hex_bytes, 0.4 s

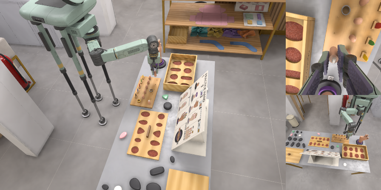R -10 1003 1086, 1 100 0, -100 1 6, 16. Base. Camera 1125, -7 75 65, 100 10 0

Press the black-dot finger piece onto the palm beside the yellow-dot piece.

49D7A54BF7EE7FF7EBFFF800800800
